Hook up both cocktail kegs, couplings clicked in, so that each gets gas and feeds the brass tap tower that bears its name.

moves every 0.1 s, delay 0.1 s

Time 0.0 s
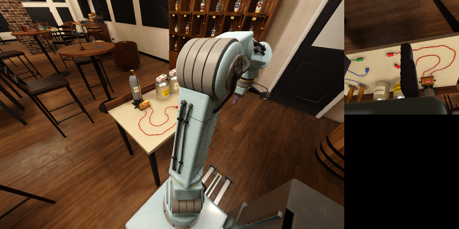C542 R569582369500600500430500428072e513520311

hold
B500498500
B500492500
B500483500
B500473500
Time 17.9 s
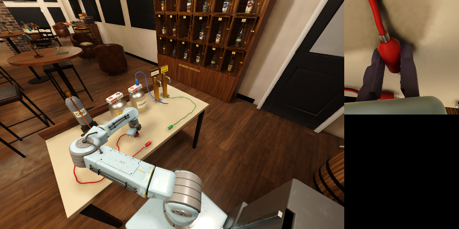C542 R430675397500600500524500597021e411605320

R495471504502500507500e504477500
R489455506503500515500e509461502
R484447509505500521500
R483442511506501525500
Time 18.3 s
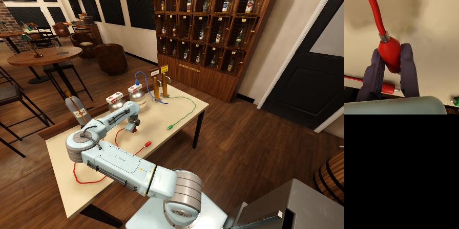C542 R426660399484599504524500597021e413596320

R481441511506501526500
R481442513507500527500e520458504
R479442516508501527500e519466505
R479444519507501527500e519472507
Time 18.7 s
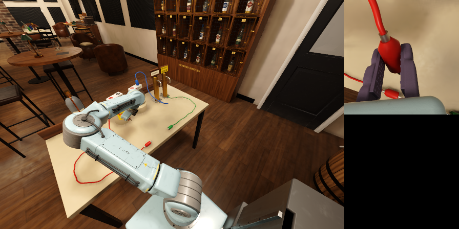C542 R418635404448584514525500597021e421575321

R477445522507501527500
R475449526508502527500
R473454530508503527500
R470461535508503528500e504509519
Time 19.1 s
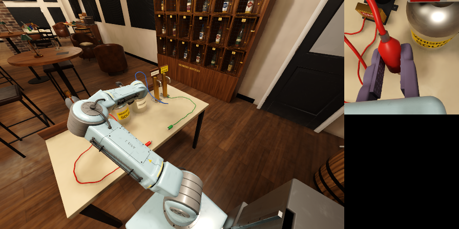C542 R408611415420555523528500596021e428565325

R468471538509503527500e499520523
R467485537509503525500e497526525
R470496534508503523500e497529525
R475505526506503518500e497528520
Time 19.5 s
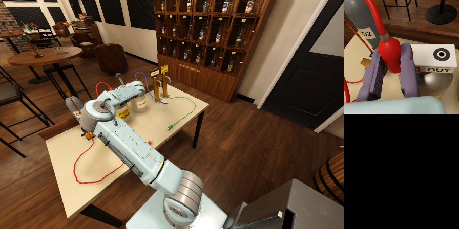C542 R394600430407517531532500595021e429572335

R480509518504502513500e497524514
R489506508502501507500
R496504502
hold
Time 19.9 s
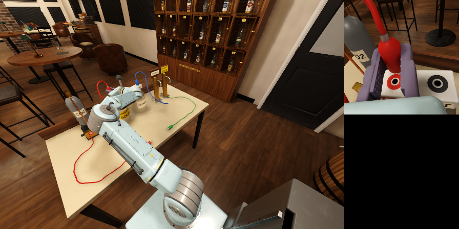C542 R387602437406500534534500594021e428581341

hold
hold
hold
hold
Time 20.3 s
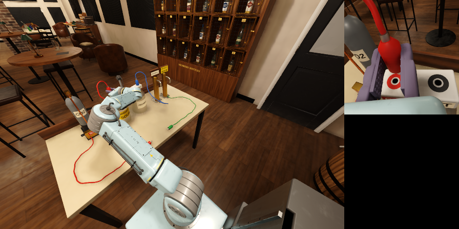C542 R387602437406500534534500594021e428581341

R499501500
hold
R499500500
hold
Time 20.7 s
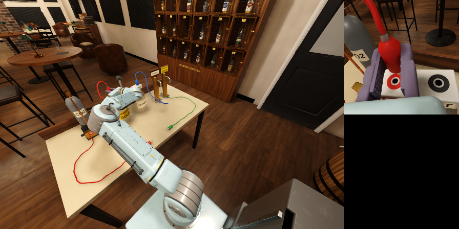C542 R387602437406500534534500594021e428581341

hold
hold
hold
R499503497
R499506494
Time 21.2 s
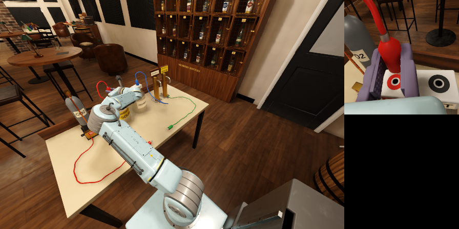C542 R387602437406500534534500594021e428581341

R498508493
R498508494
R498509496
R500509499
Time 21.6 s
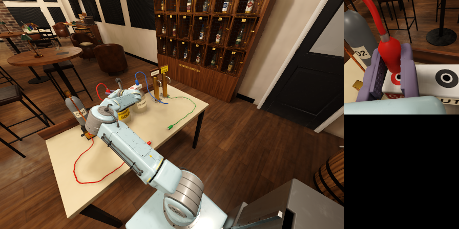C542 R386605434406500534534500594021e427581339

R500511501
R500513501
R500517500e496512502
R500521500
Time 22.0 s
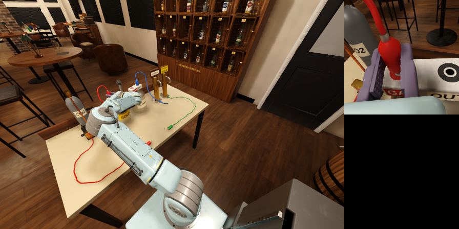C542 R386609434406499534534500594021e426583340

R499521500
R499525501
R499523501
R499520500
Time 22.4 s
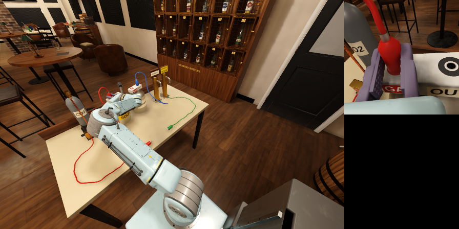C541 R386611434406497534534501594021e425586341

R499513500
R499505500
R499501500
R500498500
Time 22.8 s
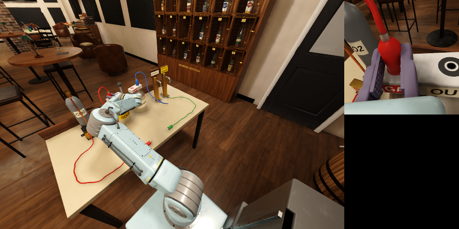C542 R386611434406498534534501594021e426585340

R500497500
hold
hold
R500498500500500500513
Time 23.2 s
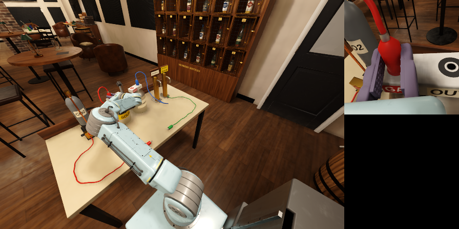C542 R386611434406500534534500594021e426584340

R500499500
R501500501e499504502
R501503502
R500502502500500500500
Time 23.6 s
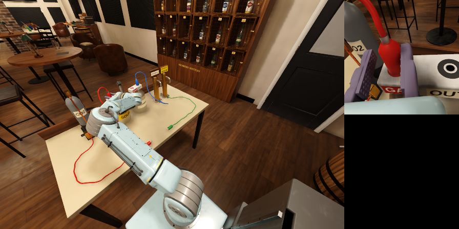C542 R386610434406500534534500594034e426584340

hold
R500501500
hold
R501500500
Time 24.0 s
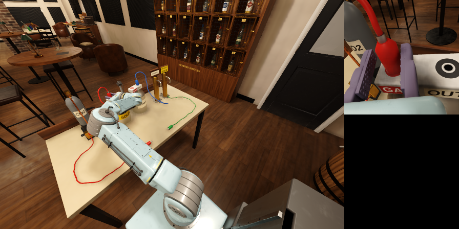C542 R386611434406500534534500594034e426585340

R506500498
R513500495
R519501492500499499500
R523503489500498497500e500497498
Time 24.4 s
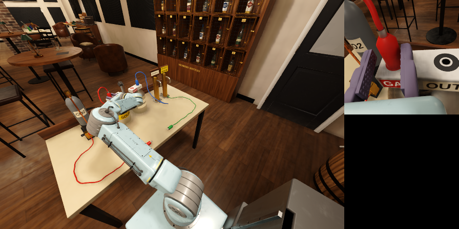C542 R389611433406500534534500594034e426584340

R526509483499494491500e500498498
R526515476498489484503e501496499
R526520473499486479503e503493500
R526523471500485476504e505490500
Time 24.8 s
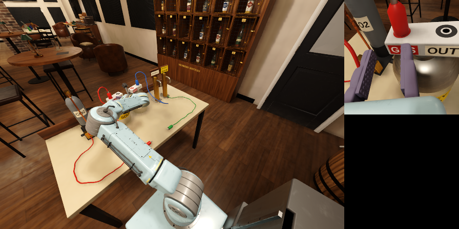C542 R400615426404513525525498597035e426582339

R526525472500485475500
R526526472501485475500
R527527472502485475500
R528527471502485474505
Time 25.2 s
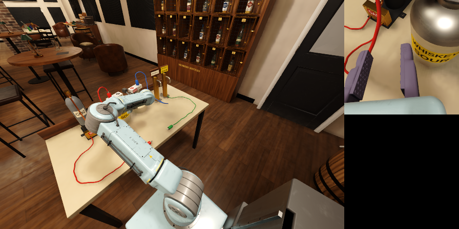C542 R411625414411546506502491600039e428577338

R530526470501485475500e497493490
R531527468501484476500e495497489
R533530466502482477500e494498488
R535531465502480478500e493500488
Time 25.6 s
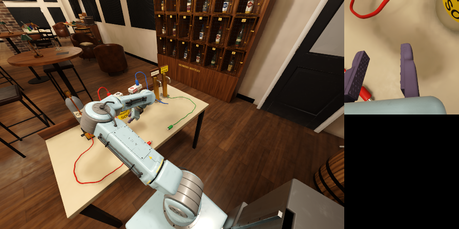C542 R424637400434575490477492597044e428573334

R537532464503479481500e491503487
R537534463504478483500e488508485
R534533466506479485500
R530530471507481487500
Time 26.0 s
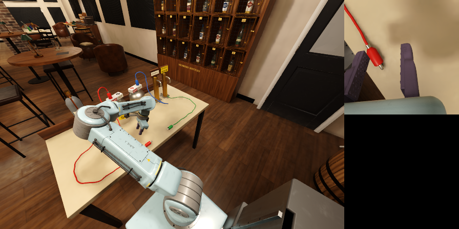C542 R440651385463590479447498585044e424575329

R523526480507485489500
R515521489506489492500
R507512495504494495500
hold
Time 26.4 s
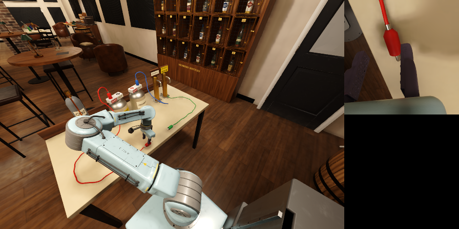C542 R450662376482597482429500571044e418581322

hold
hold
R501507501502500498500
R502514501505500495500e488524491
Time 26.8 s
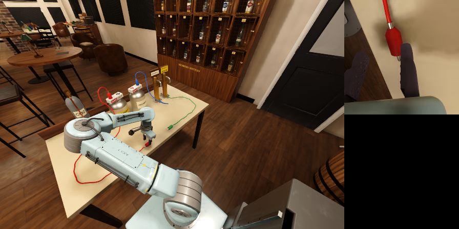C542 R450663375484597483428500570044e418582321

R502517502508499492500e483532483
R502517502510499490500
R502516502509500492500
R501515501507501494500
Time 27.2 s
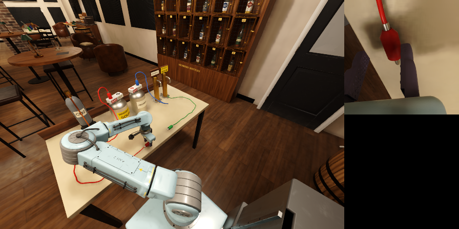C542 R451670376494600493427501569044e411594315

R501511501
R500508500501500499460
R502504499500500500460
R502501498500500500460
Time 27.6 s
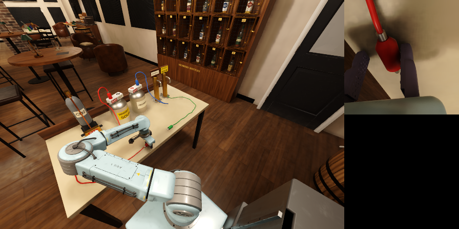C542 R452675376500600500428500569042e409602311

R502500498500500500468
hold
hold
hold
